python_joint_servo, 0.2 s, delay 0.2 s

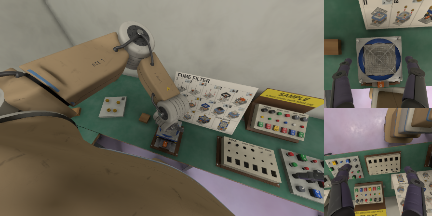R joints 146 60 -129 136 -80 26 69, 271 -365 312, 0 0 -100, 0 100 0, 126, tips 0 -74 146, 0 74 147. L joints 93 -2 -125 116 -69 -29 -53, 326 120 100, 33 5 -94, 16 -99 0, 126, tips 0 75 146, 0 -73 147. Torso joints 591. Base. Head 28 55. Camera 80 31 650, 50 27 -82, 47 -88 0
right.servo_j([2.548, 1.041, -2.252, 2.366, -1.389, 0.445, 1.205])
right.gripper.move(0.126)
right.move_thumb(0.000, -0.074, 0.146)
right.move_index(0.000, 0.074, 0.147)
left.servo_j([1.619, -0.035, -2.175, 2.016, -1.201, -0.500, -0.933])
left.gripper.move(0.126)
left.move_thumb(0.000, 0.075, 0.146)
left.move_index(0.000, -0.073, 0.147)
torso.move(0.591)
base.move(0.000, 0.000, 0.000)
head.move(0.490, 0.959)

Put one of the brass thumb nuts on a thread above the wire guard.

right.servo_j([2.547, 1.039, -2.251, 2.367, -1.388, 0.446, 1.207])
left.servo_j([1.680, 0.295, -2.184, 2.199, -1.154, -0.519, -0.861])
left.gripper.move(0.106)
left.move_thumb(0.000, 0.060, 0.146)
left.move_index(0.000, -0.060, 0.146)
